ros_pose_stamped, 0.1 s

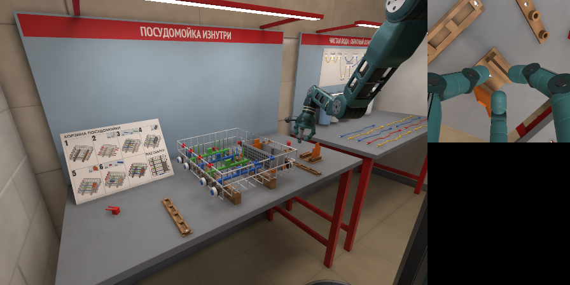R 388 -367 131, 18 -31 -93, -5 -95 31, 25, tips 0 -21 152, 18 10 152, -18 11 152. Base. Camera 135 744 505, 57 -75 -34, -81 -59 -4
pose: {position: {x: 0.3878, y: -0.3667, z: 0.1310}, orientation: {x: 0.983, y: -0.010, z: 0.091, w: 0.157}}
gripper: {position: 0.0253}
thumb: {thumb_x: 0.0000, thumb_y: -0.0210, thumb_z: 0.1523}
index: {index_x: 0.0179, index_y: 0.0103, index_z: 0.1525}
middle: {middle_x: -0.0184, middle_y: 0.0106, middle_z: 0.1523}
base: {forward: 0.0000, left: 0.0000, turn_left: 0.000}

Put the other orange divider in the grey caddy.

pose: {position: {x: 0.3755, y: -0.3761, z: 0.1346}, orientation: {x: 0.984, y: -0.090, z: 0.078, w: 0.133}}
gripper: {position: 0.0255}
thumb: {thumb_x: 0.0000, thumb_y: -0.0209, thumb_z: 0.1526}
index: {index_x: 0.0180, index_y: 0.0108, index_z: 0.1526}
middle: {middle_x: -0.0189, middle_y: 0.0103, middle_z: 0.1524}
base: {forward: 0.0001, left: 0.0000, turn_left: 0.000}
